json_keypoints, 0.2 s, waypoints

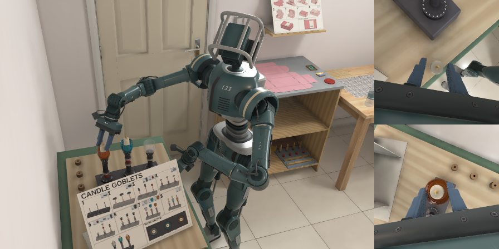R 675 -86 1095, 45 19 -87, 40 -91 1, 40. L 382 59 925, 21 -46 -86, -91 -41 0, 40. Base. Camera 1085 1216 2115, -45 -69 -56, -85 53 3
{"right": {"points": [621.0, -109.3, 1199.5, 663.0, -58.4, 1094.8, 687.4, -113.6, 1095.2]}, "left": {"points": [357.3, 114.9, 1028.7, 354.4, 46.8, 925.4, 409.5, 71.6, 925.2]}, "base": [0.0, 0.0, 0.000]}

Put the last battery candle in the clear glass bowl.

{"right": {"points": [620.9, -109.3, 1199.4, 662.9, -58.5, 1094.7, 687.4, -113.7, 1095.1]}, "left": {"points": [356.7, 114.8, 1028.9, 365.3, 51.7, 925.5, 398.5, 67.0, 925.4]}, "base": [0.0, 0.2, 0.000]}
